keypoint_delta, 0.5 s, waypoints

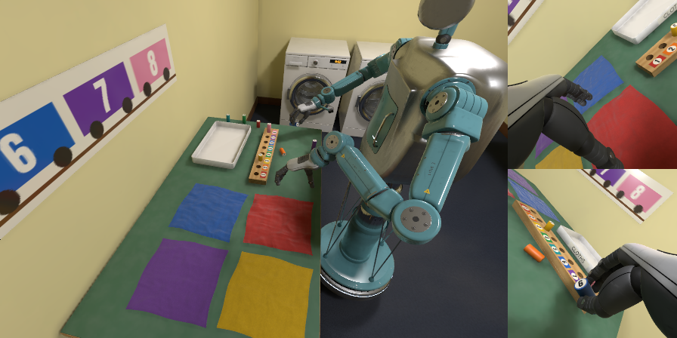R 236 723 1207, -40 91 -13, -87 -42 -26, 18, tips 15 31 125, 21 64 125, 4 64 125. L 151 625 639, 0 100 0, 98 0 -20, 96, tips 15 12 123, 21 -106 124, 4 -106 125. Base. Camera 818, 0 66 75, 100 -1 0

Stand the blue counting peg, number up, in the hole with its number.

R466495488452463439480474471t501506499i500495499m500498499 B500500500
